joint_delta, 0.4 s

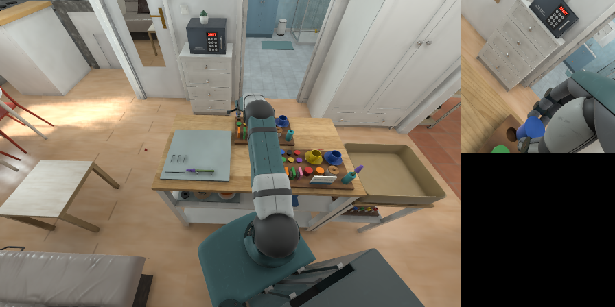R joints 20 68 59 7 -2, 797 -259 911, 15 -8 -99, 94 -31 17, 23, tips 15 26 124, 21 64 125, 4 64 125. Torso joints 700. Base. Head -24 53. Camera 8 143 1644, 55 -24 -80, -40 -91 0

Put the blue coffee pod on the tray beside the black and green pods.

R508666255562499485t500504499i500497499m500499500 B500500500
